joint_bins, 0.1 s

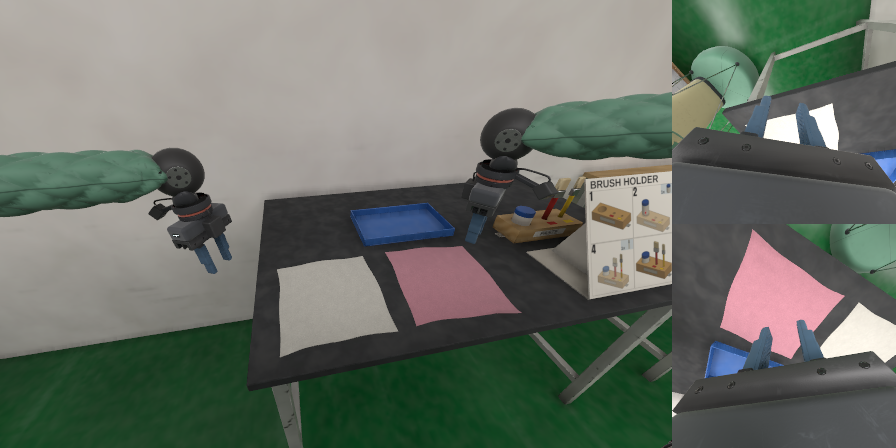R joints 1 113 4 133 110 -79 7, 498 -443 189, -1 -1 -100, -57 82 0, 36. L joints 108 46 -103 121 107 -78 -54, 624 114 129, -8 -11 -99, 81 -59 0, 36. Torso joints 526. Base. Camera 144 -27 506, 81 -22 -55, -27 -96 0

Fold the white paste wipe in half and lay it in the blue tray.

114 133 139 130 128 135 122 83 129 123 127 130 125 129 145 84 128 128 128 128
